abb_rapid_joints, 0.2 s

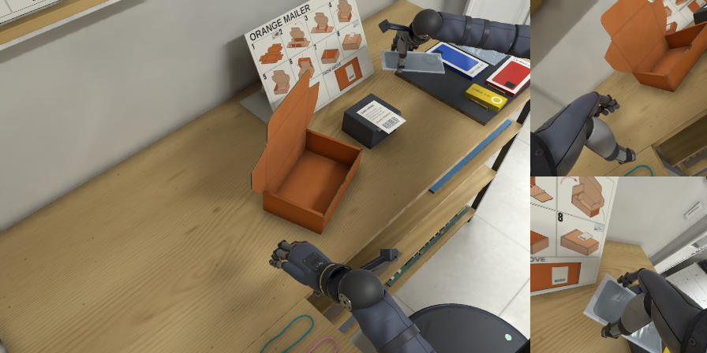R joints 29 57 -28 92 23 -89 83, 541 -518 965, 5 -2 -100, 39 -92 4, 87, tips 15 -2 125, 24 100 126, 6 99 125, -10 42 56, -22 42 51. L joints 4 51 -13 117 48 -50 5, 507 266 965, 22 -11 -97, -88 41 -25, 84, tips 15 3 124, 21 -96 125, 4 -96 125, -13 -97 122, -28 -96 107. Torso joints 790. Base. Camera 348 742 1855, 29 -58 -76, -89 -45 0
T_ROB_R: MoveAbsJ [28.8,57.0,-28.0,92.2,22.9,-88.8,82.9], vmax, fine, tool0;
T_ROB_R: g_MoveTo 87.2;
T_ROB_R: Set_thumb [14.9,-2.2,125.0];
T_ROB_R: Set_index [23.8,100.5,125.9];
T_ROB_R: Set_middle [6.1,99.5,125.3];
T_ROB_R: Set_ring [-10.2,41.8,56.4];
T_ROB_R: Set_little [-21.8,41.8,51.0];
T_ROB_L: MoveAbsJ [3.6,51.0,-12.6,117.3,47.7,-49.9,5.2], vmax, fine, tool0;
T_ROB_L: g_MoveTo 83.9;
T_ROB_L: Set_thumb [14.6,2.6,124.1];
T_ROB_L: Set_index [21.1,-96.2,125.3];
T_ROB_L: Set_middle [4.3,-96.3,125.3];
T_ROB_L: Set_ring [-12.7,-97.1,122.0];
T_ROB_L: Set_little [-27.6,-95.9,106.6];
Set_torso [789.5];
Set_base [0.0,0.0,0.0];

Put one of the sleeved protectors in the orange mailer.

T_ROB_R: MoveAbsJ [28.7,55.6,-30.9,98.8,22.2,-90.0,82.8], vmax, fine, tool0;
T_ROB_R: g_MoveTo 72.3;
T_ROB_R: Set_thumb [15.0,16.8,126.1];
T_ROB_R: Set_index [22.7,92.7,127.6];
T_ROB_R: Set_middle [6.1,87.0,125.3];
T_ROB_R: Set_ring [-10.1,43.2,55.7];
T_ROB_R: Set_little [-21.4,41.8,50.8];
T_ROB_L: MoveAbsJ [3.5,51.0,-12.6,117.4,47.7,-49.8,5.3], vmax, fine, tool0;
T_ROB_L: g_MoveTo 84.5;
T_ROB_L: Set_thumb [14.4,2.6,124.1];
T_ROB_L: Set_index [21.2,-95.7,125.9];
T_ROB_L: Set_middle [4.3,-95.6,125.3];
T_ROB_L: Set_ring [-12.7,-97.2,122.0];
T_ROB_L: Set_little [-28.0,-97.6,105.6];
Set_base [0.1,0.0,0.0];
